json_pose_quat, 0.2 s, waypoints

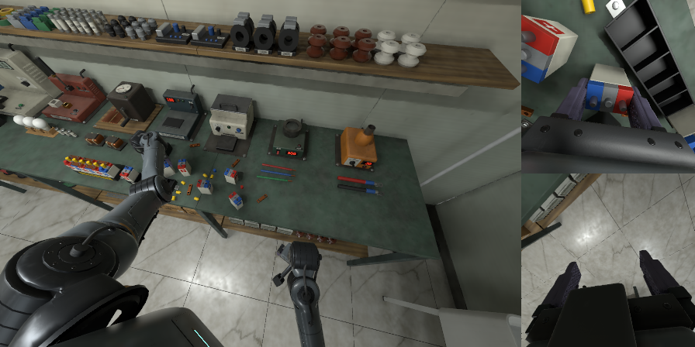R 320 -24 1016, 0 0 -100, 0 -100 0, 94. L 302 763 954, 0 0 -100, -92 39 0, 60. Base. Camera 213 41 1743, 40 31 -86, 60 -80 0
{"right": {"position": [0.320, -0.024, 1.016], "rotation": [0.000, -1.000, 0.000, 0.000], "gripper": 0.094}, "left": {"position": [0.302, 0.763, 0.954], "rotation": [0.001, 0.554, -0.832, -0.002], "gripper": 0.060}, "base": [0.000, 0.000, 0.000]}

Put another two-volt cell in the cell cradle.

{"right": {"position": [0.321, -0.024, 1.016]}, "left": {"rotation": [0.000, 0.554, -0.832, -0.002], "gripper": 0.050}}
